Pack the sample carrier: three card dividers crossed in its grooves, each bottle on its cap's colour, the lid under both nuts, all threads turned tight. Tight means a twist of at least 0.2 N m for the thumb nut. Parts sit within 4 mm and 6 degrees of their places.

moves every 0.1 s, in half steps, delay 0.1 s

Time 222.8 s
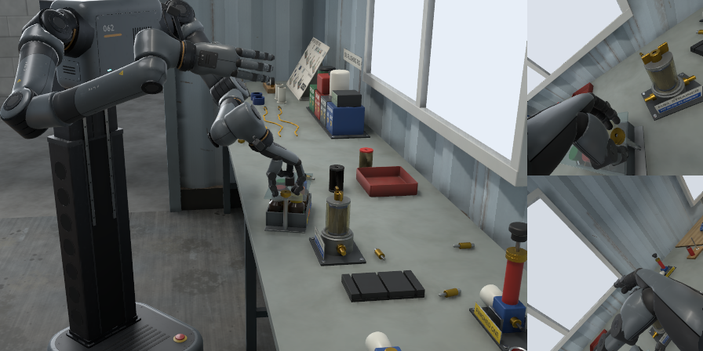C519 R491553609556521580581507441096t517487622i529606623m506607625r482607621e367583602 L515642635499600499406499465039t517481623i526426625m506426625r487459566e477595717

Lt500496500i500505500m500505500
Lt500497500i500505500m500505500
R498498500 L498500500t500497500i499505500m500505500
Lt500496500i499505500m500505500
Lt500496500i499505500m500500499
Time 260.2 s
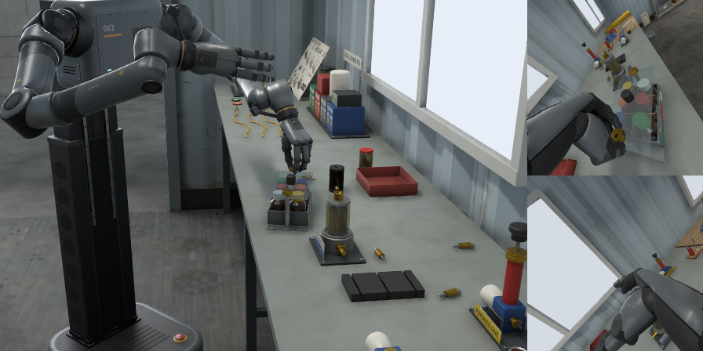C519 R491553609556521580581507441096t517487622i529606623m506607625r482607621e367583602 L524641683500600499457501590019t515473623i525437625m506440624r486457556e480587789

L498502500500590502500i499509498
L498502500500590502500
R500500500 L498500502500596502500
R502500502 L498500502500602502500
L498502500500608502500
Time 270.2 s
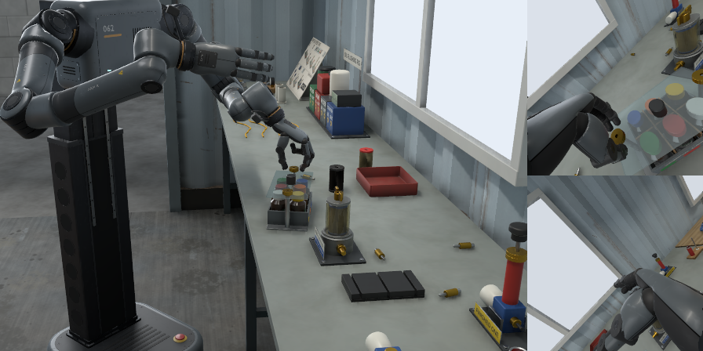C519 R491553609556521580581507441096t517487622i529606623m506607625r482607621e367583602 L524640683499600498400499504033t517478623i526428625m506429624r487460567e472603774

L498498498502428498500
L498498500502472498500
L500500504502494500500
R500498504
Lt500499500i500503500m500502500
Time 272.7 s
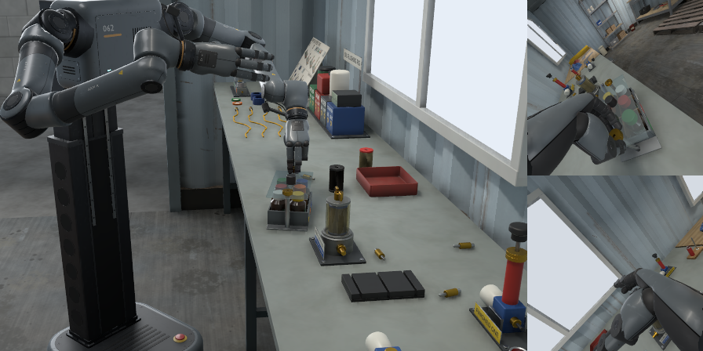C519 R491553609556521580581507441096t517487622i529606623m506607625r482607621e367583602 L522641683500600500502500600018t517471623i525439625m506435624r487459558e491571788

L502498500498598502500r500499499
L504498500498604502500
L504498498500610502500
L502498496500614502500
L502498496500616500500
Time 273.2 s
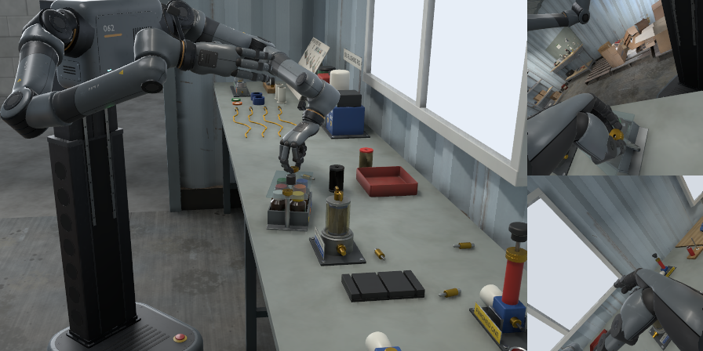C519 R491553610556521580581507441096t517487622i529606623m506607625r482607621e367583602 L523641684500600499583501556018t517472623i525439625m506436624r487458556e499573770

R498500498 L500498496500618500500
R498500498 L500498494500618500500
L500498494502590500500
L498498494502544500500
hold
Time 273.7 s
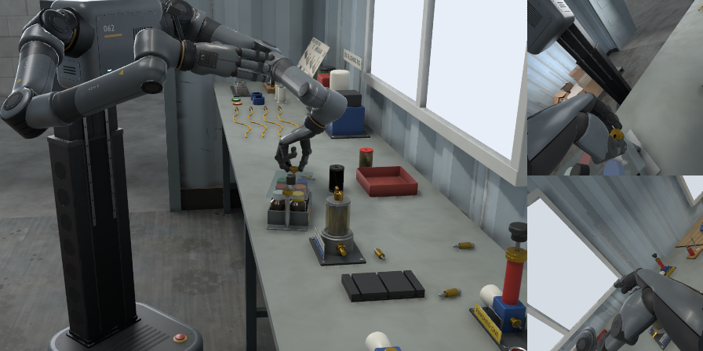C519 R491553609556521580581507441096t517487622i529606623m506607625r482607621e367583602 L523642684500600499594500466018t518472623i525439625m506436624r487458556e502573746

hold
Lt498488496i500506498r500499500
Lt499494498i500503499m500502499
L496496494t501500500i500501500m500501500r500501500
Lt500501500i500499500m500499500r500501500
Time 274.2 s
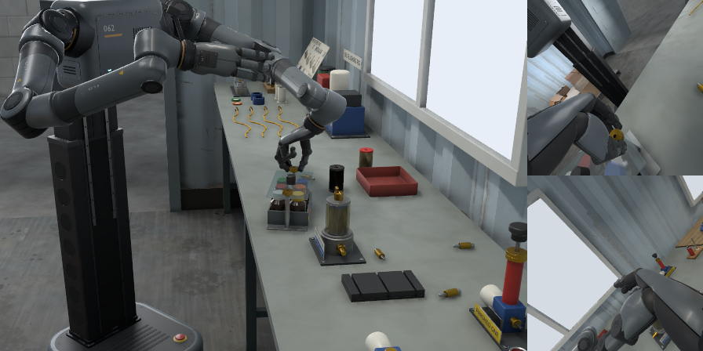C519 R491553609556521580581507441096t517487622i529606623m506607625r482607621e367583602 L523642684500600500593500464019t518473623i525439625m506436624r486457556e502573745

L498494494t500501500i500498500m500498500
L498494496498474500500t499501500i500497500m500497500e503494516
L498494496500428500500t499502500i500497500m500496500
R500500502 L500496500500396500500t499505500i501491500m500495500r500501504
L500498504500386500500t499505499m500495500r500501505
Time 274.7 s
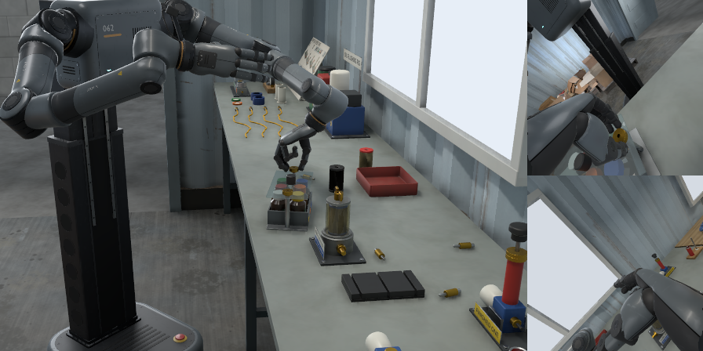C519 R491553609556521580581507441096t517487622i529606623m506607625r482607621e367583602 L523640683500600500600500499026t518476624i525435625m506433624r487458556e502573749

L500498504498386500500t499504500i501495500r500501505e485496606
L500498500498386498500t499499500r500501506
L498500498500388500500r500500505
L498500498498394500500r500500504
L500500500498400498500
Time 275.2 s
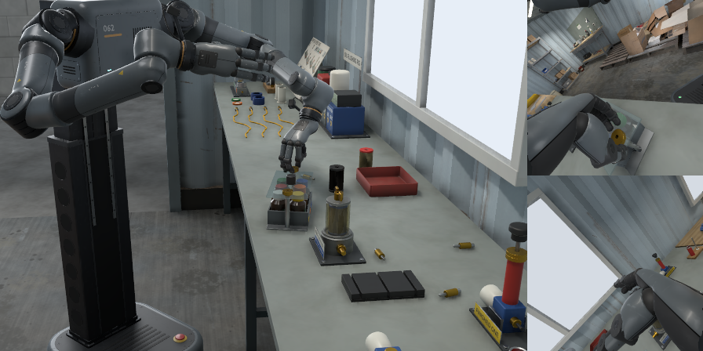C519 R491553609556521580581507441096t517487622i529606623m506607625r482607621e367583602 L523640683499600500549500587034t517479624i526428625m506428624r487460565e497572775

L500500498498408498500r500500501e471494557
L498500496498414500500e463524541
L498498496498414498500
L500498498500412498500
L500500498500408498500
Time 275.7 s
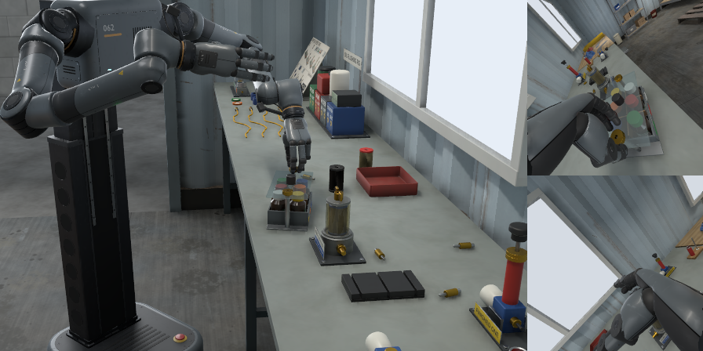C519 R491553609556521580581507441096t517487622i529606623m506607625r482607621e367582602 L523640683499600500467500594034t517478624i526428625m506428624r487460566e488574789

L502500498500398498500
L504500500500388496500
L504500500502384496500
L502500500502384498500
L500498498502384498500
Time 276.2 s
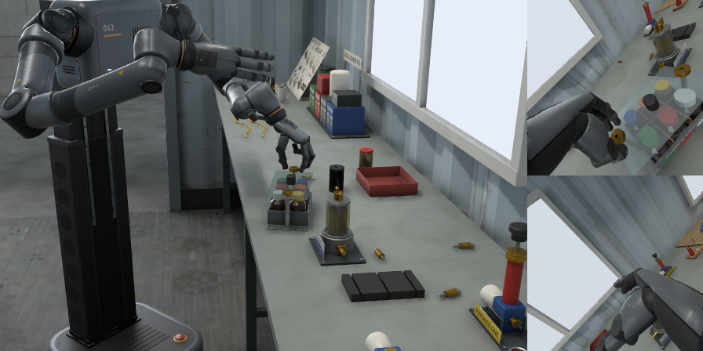C519 R491553609556521580581507441096t517487622i529606623m506607625r482607621e367582602 L524640683499600498403499523034t517478624i526428625m506428624r487460566e475598779

L500500498502392498500e480546385
L498498500502432498500
L498498500
L500500504502496500500
L500500504
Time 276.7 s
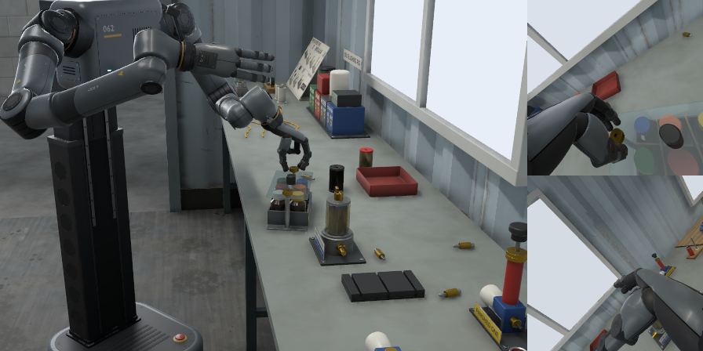C519 R491554609556521580581507441096t517487622i529606623m506607625r482607621e367583602 L524641683500600498408499462033t517478624i526428625m506428624r487460566e470608759

Lt500497500i500504500m500502500
Lt500495500i499506500m500505500
L500502498
Lt500496500i499506500m500505500
L500502500t500496500i499506500m500505500
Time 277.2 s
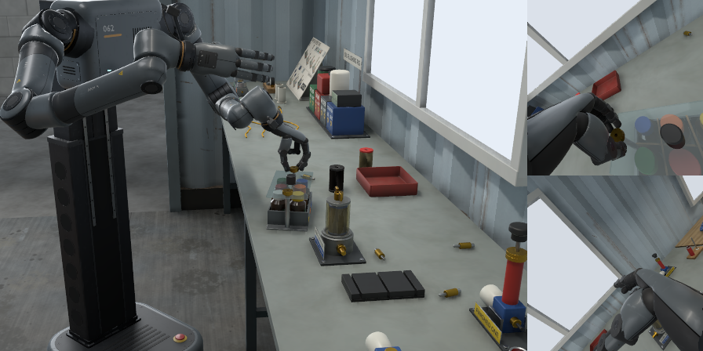C519 R491553609556521580581507441096t517487622i529606623m506607625r482607621e367583602 L524641683500600499408499461024t517474624i525434625m506433624r487460566e470608758

L500502500i499506500m500500501
L498502500t500500499i500502499m500501500
L498504500t500495499i500504499m500502499r500500499
L498504500500508500500t501490498i500506498m500506498r500500497
L498502500500548500500t501488497i499508498m500506497
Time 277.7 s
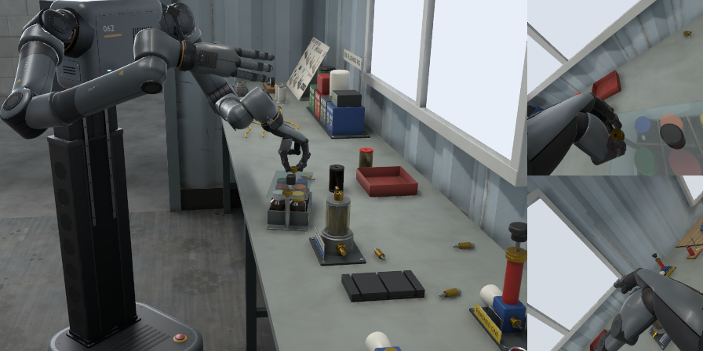C519 R491553609556521580581507441096t517487622i529606623m506607625r482607621e367583602 L524641683500600499407500462020t517472623i525436625m506434625r487460566e470609758

L498500500500592500500r500500497e522464595
L498500500500612500500t501488497i499508498m500507498r500500497
L498500500500614502500
L498500500500614502500r500500497e537416587
L498502500498614500500
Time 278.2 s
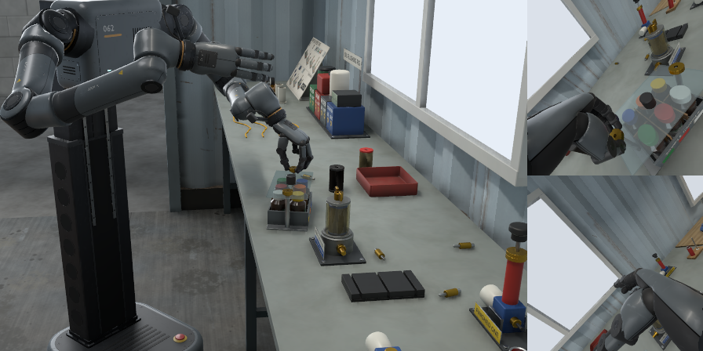C519 R491553610556521580581507441096t517487622i529606623m506607625r482607621e367583602 L523641683500600500412500548018t517471623i525438625m506435624r487460561e475598780

L498502500498608500500r500500497
L498500500498600502500
R500500498 L500500500498592502500
L502502500500586502500r500499498
L502502500500582502500e535472465
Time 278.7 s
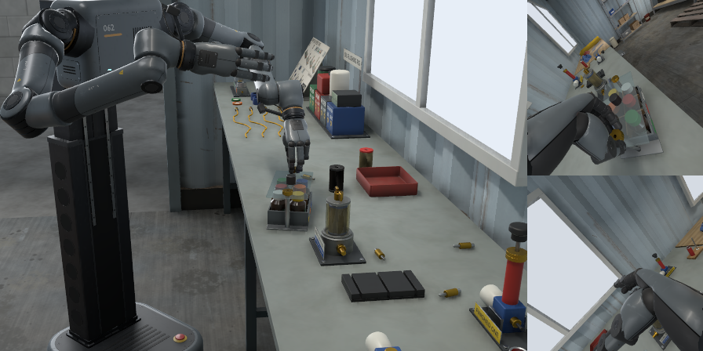C519 R491553610556521580581507441096t517487622i529606623m506607625r482607621e367583602 L523641683500600499488501599018t517472624i525439625m506436624r487460558e489572789

L502502500500588502500
L502502500500596502500m500505498r500498499
L502502498500604502500
L502500498500610502500
L500500498500614502500
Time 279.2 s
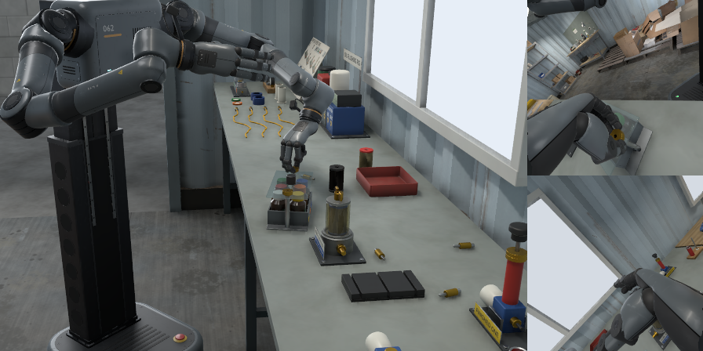C519 R491553610556521580581507441096t517487622i529606623m506607625r482607621e367583602 L523641684500600499570501572018t518472624i525438625m506436624r486457556e498571775

L500502496500616502500
L500500496502616500500
L500500494502616500500
L500500494502590500500e504492427
L498500494502544500500
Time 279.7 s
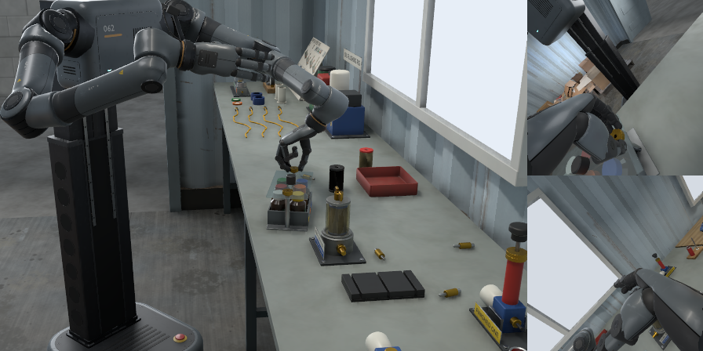C519 R491553609556521580581507441096t517487622i529606623m506607625r482607621e367583602 L523641684499600498597500475018t518472624i525438625m506436624r486457556e502573749

Lt498487496m500504498
hold
L496500494502502500500
hold
hold
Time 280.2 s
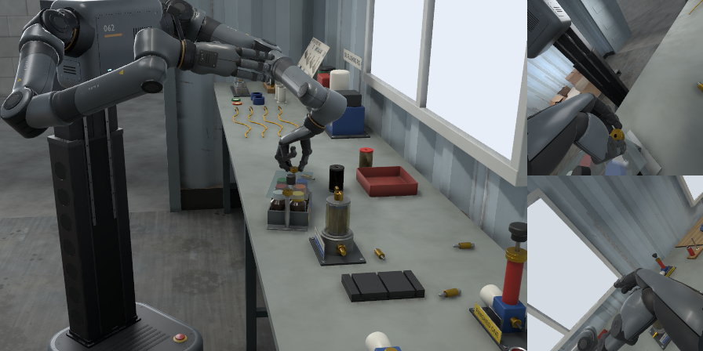C519 R491553610556521580581507441096t517487622i529606623m506607625r482607621e367583602 L524641684499600499593500464018t517472623i525438625m506436624r486457556e502572744

L496498494t499494499i500504499m500503499
Lt499500500i500501500m500500501
L496496494t500501500i500499500m500499500
L496496494500492500500t500501500i500498500m500498500
L496496496500452498500t500501499i500498499m500497499
L496496500502408498500t500502500i500498500m500497500
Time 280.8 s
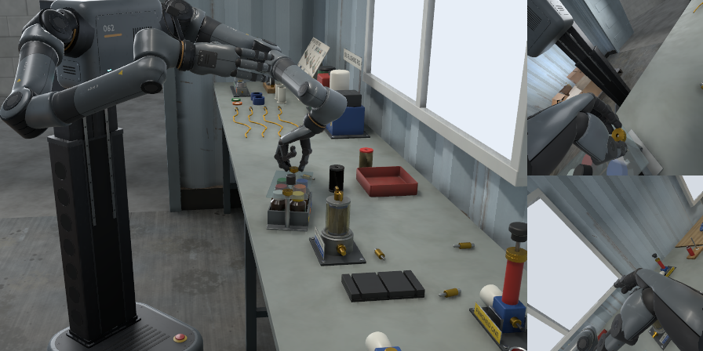C519 R491553609556521580581507441096t517487622i529606623m506607625r482607621e367583602 L523641683499600499596500471023t518475624i525435626m506434624r486457556e502572745

R500500504 L498496504500388500500t499505500i501492499m500495500r500502504e495502589
L500498504500386500500t499505500r500503506
L500500502500386500500t499505500i500495500r500502507
L498500500498386500500t500501500i500499500r500501506
L498500498498390500500t500498500r500500505e474478594
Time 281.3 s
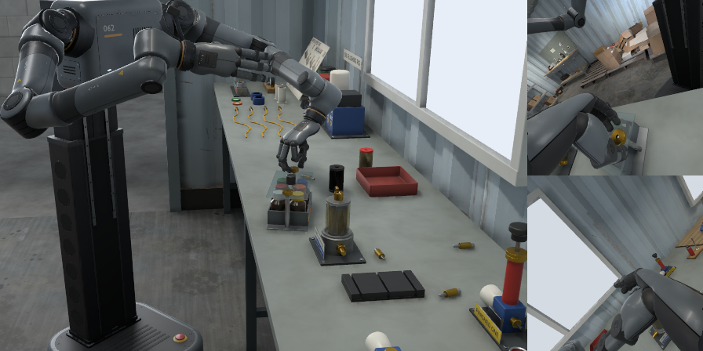C519 R491553610556521580581507441096t517487622i529606623m506607625r482607621e367583602 L523640683500600500574500568036t517481624i526427625m506429624r487460562e500572767

L500500500500396500500
R500498500 L500502500500406500500
L498502498498414498500e466512549
R500500498 L496500496498418498500
L496500496498414498500e452562524
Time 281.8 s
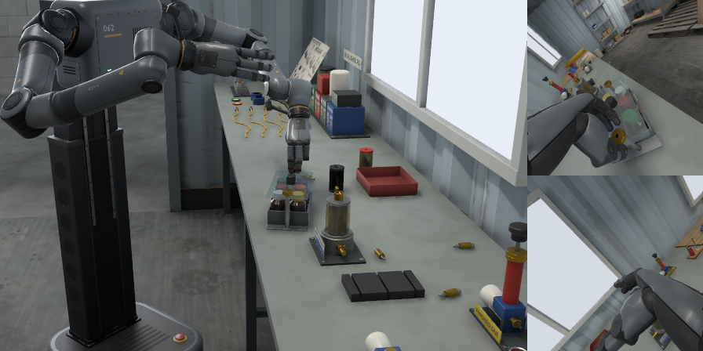C519 R491553609556521580581507441096t517487622i529606623m506607625r482607621e367583602 L523640683499600500492500600033t517478624i526428625m506429624r487460566e492569787

L500498496498410498500
L502500498500404498500
L504500498502394498500
L504500500502386498500
L502500500502382496500
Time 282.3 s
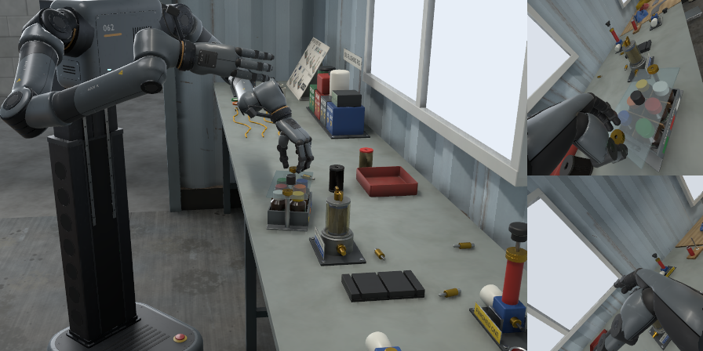C519 R491553609556521580581507441096t517487622i529606623m506607625r482607621e367582602 L523640683498600499417499556033t517478624i526428625m506429624r487460566e479590786

L502500500502382496500e471572396
L502498500502384498500
L500498500502406498500
L498498498502450498500
hold
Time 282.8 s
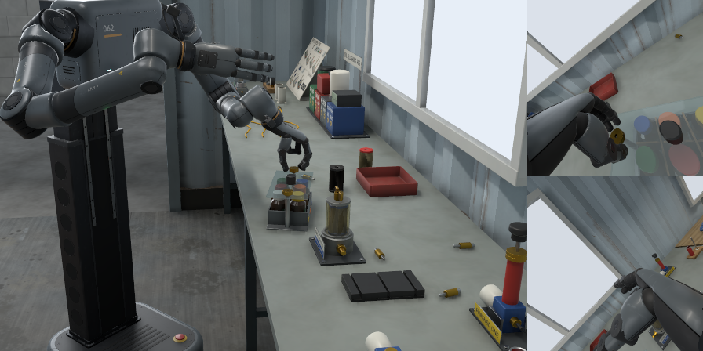C519 R491553609556521580581507441096t517487622i529606623m506607625r482607621e367583602 L524641683500600498407499464033t517478624i526428625m506429624r487460566e470608761

R500498504 L498500504502498500500
hold
Lt500495500i500505500m500505500
hold
L500502498i500505500
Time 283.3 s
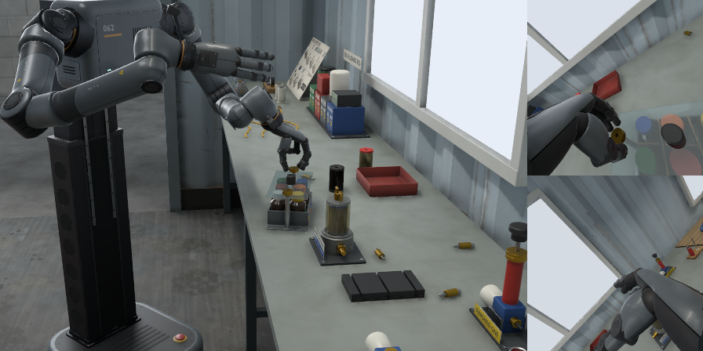C519 R491553609556521580581507441096t517487622i529606623m506607625r482607621e367582602 L524641683500600499408499461029t517476624i526430625m506431624r487460566e470608758

R498500500 Lt500496500i500505500m500505500
L500502500t500496500i500505500m500500501
L500502500i499505500m500499500
Lt500499499i500501499m500502499
L500504500t500494498i500503499m500505498r500500499
L500504500500522500500t501491497i500505498m500506498r500500497e510490525
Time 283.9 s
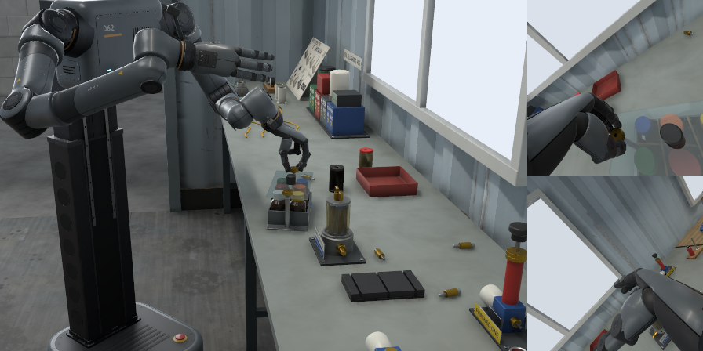C519 R491553609556521580581507441096t517487622i529606623m506607625r482607621e367583602 L524641683500600499408500461021t517472624i525435625m506433625r487460566e470608758

L500502500500568500500t501492498
L498500500500602500500m500504499r500500497
L498500500500614502500t501491498m500504499r500500497e527440608
L498500500498616502500t501489498i500504499m500505499
L498500500498616500500t500488497i500505499r500500497
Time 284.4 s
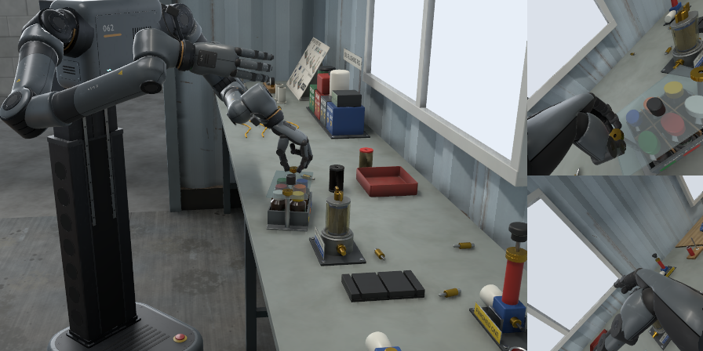C519 R491553609556521580581507441096t517487622i529606623m506607625r482607621e367583602 L523641683500600500403500526019t517472623i525437624m506435624r487459562e475600777

L498500500498612500500m500505498r500500497e551400558
L500500500498604502500
L502500500498596502500t501488497r500499497
L502500500498588502500
L502500500500584502500e540452471
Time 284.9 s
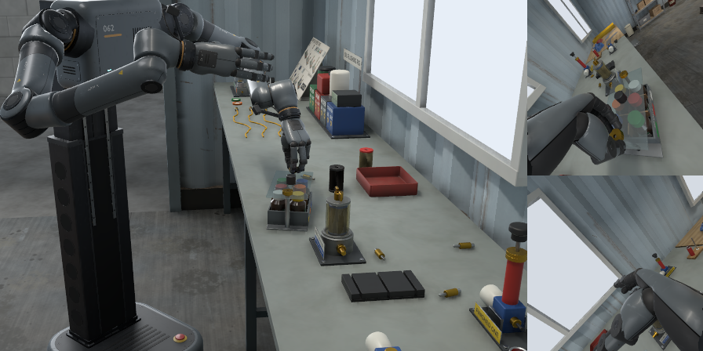C519 R491553610556521580581507441096t517487622i529606623m506607625r482607621e367583602 L522641683500600500471500596019t516472623i525438624m506435624r487459558e488574789

L504500500500584500500t501488497r500499499
L502500498498590502500
L502500498498596502500
L502500496500602502500
L502500496500610502500
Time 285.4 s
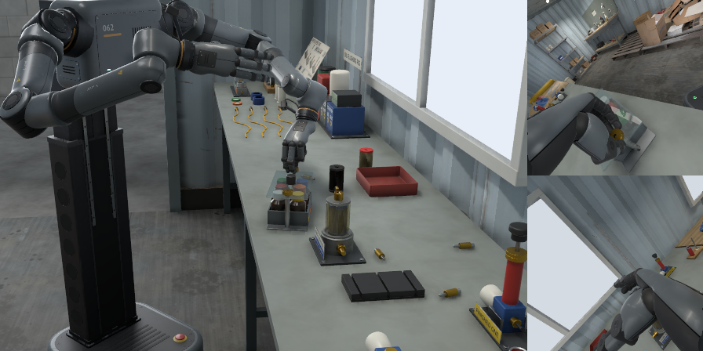C519 R491553610556521580581507441096t517487622i529606623m506607625r482607621e367582602 L523641684500600499550501586019t517472623i525437624m506435624r486458556e497570778

L500500496500616502500
L500500494500618502500
L500500494502616500500
L498500494502612500500
L498498494502578502500
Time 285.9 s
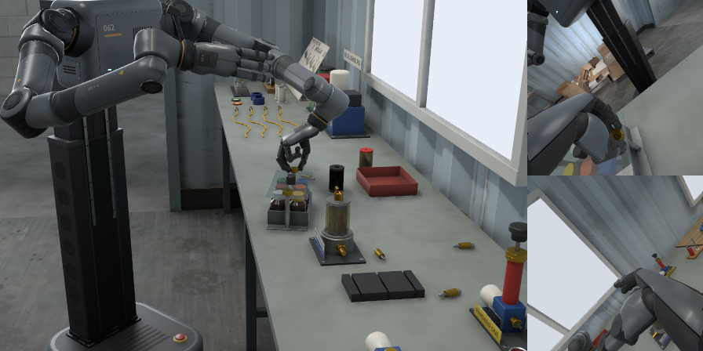C519 R491553609556521580581507441096t517487622i529606623m506607625r482607621e367582602 L523641684500600499600500498019t518472623i525437624m506436624r486458556e502573752

L496498494502532502500
L496500494500508500500
hold
Lt498490497m500503499
L496498494t499496499i500502500m500501500
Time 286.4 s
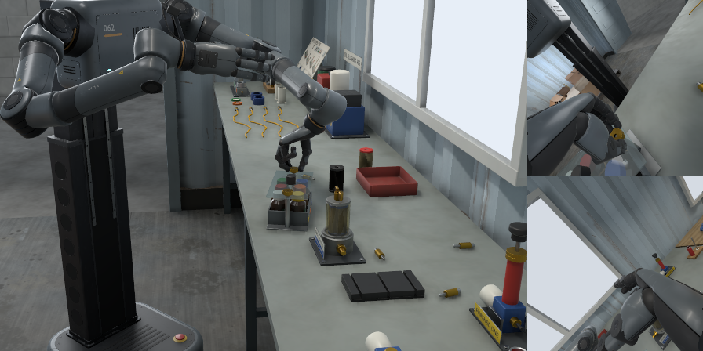C519 R491553610556521580581507441096t517487622i529606623m506607625r482607621e367582602 L524641684500600499593500464019t518472623i525437624m506436624r486458556e502573744

Lt500501500i500499500m500499500
L496496494i500499500m500499500
L496496496500498500500t500502500i500498500m500498500
L496496498500462500500t499502500i500498500m500497500e504494524
R500500500 L498496500500416500500t499504500i500495500m500495500r500500501
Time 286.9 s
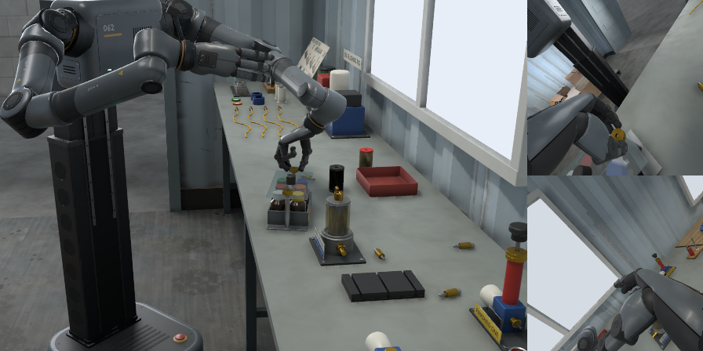C519 R491553609556521580581507441096t517487622i529606623m506607625r482607621e367582602 L523641683500600499594500465023t519474624i525435625m506434624r486458556e502573744

L498496502500390500500t499504500i501494500r500501505
L498498502500384500500t499503500m500497500r500502506
L500498502498384500500t499501500r500502507e483494606
L500498500498386500500r500501505
L498498498498390500500r500500504
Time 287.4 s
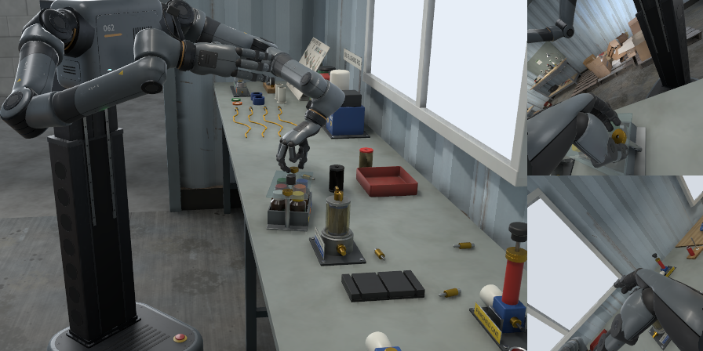C519 R491553609556521580581507441096t517487622i529606623m506607625r482607621e367583602 L523640683500600500583500556033t517479624i526429625m506429624r487460562e500572766

L498500498498398500500
L500500498498404500500
L498500498500410500500r500500501e472500550
L496498494498416500500e455546540
L498498494498412498500e442576529
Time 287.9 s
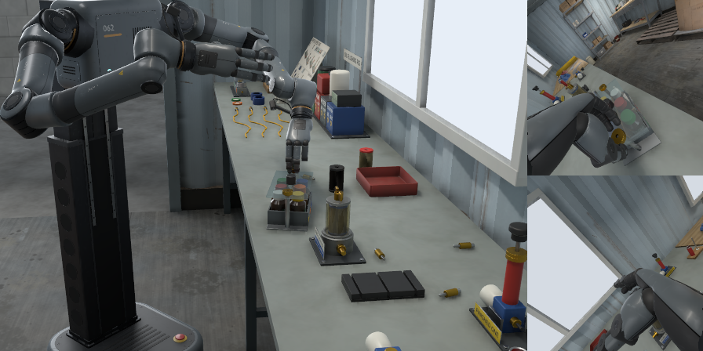C519 R491553609556521580581507441096t517487622i529606623m506607625r482607621e367583602 L523640683499600500504500600033t517478624i526428625m506429624r487460566e493568786

L502500498500406498500
R498500500 L502500500500400498500
L502500498500392496500
L504500498500386496500
L504500500500384498500
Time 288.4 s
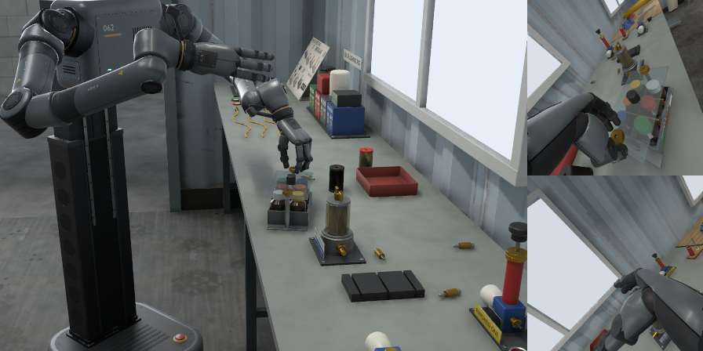C519 R491553609556521580581507441096t517487622i529606623m506607625r482607621e367583602 L523640683499600499424500565033t517478624i526428625m506429624r487460567e478591786

L504498500502384498500
L502498500502382498500e478554383
L500498498502400498500
L498500498502446498500
hold
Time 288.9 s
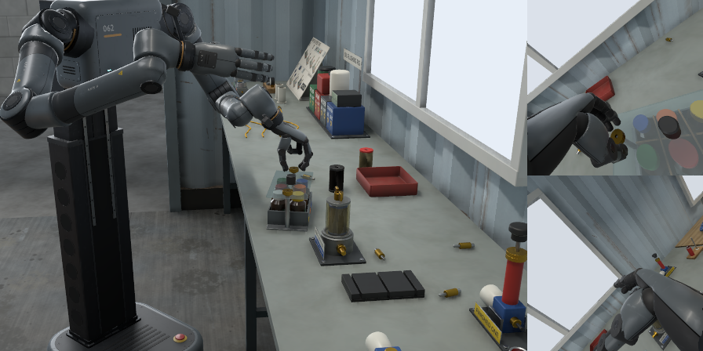C519 R491553609556521580581507441096t517487622i529606623m506607625r482607621e367583602 L524641683500600498405499468033t517478624i526428625m506429624r487460567e469608760

R500498504 L498500504502498500500
hold
hold
Lt500495500i500505500m500504500
L500502500i499506500
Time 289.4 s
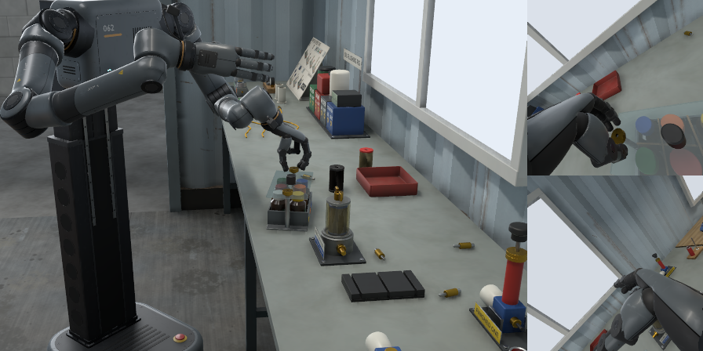C519 R491553610556521580581507441096t517487622i529606623m506607625r482607621e367583602 L524641683500600499408500461033t517478624i526428625m506429624r487460567e469609758

Lt500495500m500504500
L500502502t500496500i499506500m500504500
L500502500t500496500i499506500m500504500
L500504500t500501500i500501500m500504500
Lt500498499i500503499m500501500
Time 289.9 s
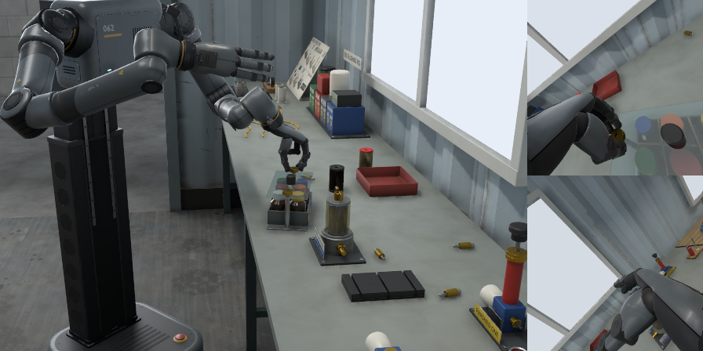C519 R491553609556521580581507441096t517487622i529606623m506607625r482607621e367583602 L524641683500600499408500461022t517473624i525435625m506434624r487460567e469609758

L498504500500508500500t501492498i500505498m500502499r500500498
L500502500500548500500t501487497i499507498m500504498r500500497
L500500500500592502500t501487497i499508498m500505498e520466597
L498500502500612502500m500506498r500500497
L498500502498614500500t501488497r500500497e531432606
